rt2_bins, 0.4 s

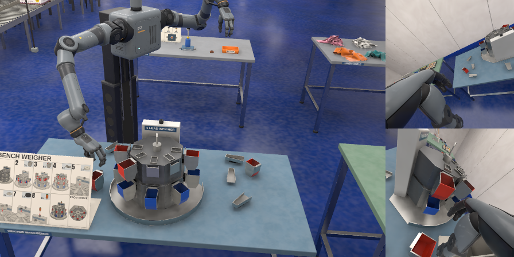R 360 -670 906, -1 5 -100, 100 6 -1, 69, tips 16 4 124, 27 89 125, 6 89 124, -13 40 67. L 469 281 1313, 1 1 -100, -86 51 0, 69, tips 17 -4 124, 27 -89 125, 6 -89 125, -13 -40 67. Base. Camera 1411 -1554 1865, -45 74 -51, 84 54 5

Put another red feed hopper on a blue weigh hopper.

0 111 135 80 122 127 136 71 128 128 128 128 128 128 128 128 128 128 128 128 128 128 128 128 128 128 71 128 128 128 128 128 128 128 128 128 128 128 128 128 128 128
